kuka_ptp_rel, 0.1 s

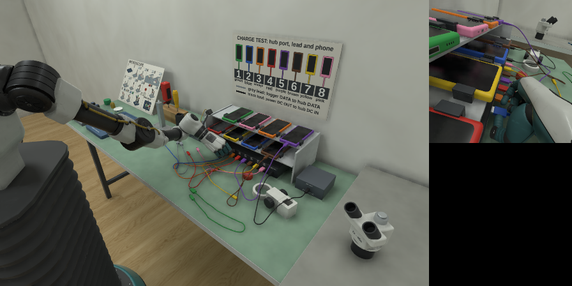R joints 29 32 33 -24 -77 142, 356 -700 772, 14 -45 -88, -81 -56 16, 10, tips 18 29 106, 18 65 108, 7 44 74, -10 40 66, -21 39 59. Torso joints 359. Base. Camera -624 -554 1442, 85 -8 -52, -12 -99 -4

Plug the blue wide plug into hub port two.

PTP_REL {A1 -1.57, A2 0.07, A3 2.21, A4 0.67, A5 -0.79, A6 -0.12}
GRIP(7.6)
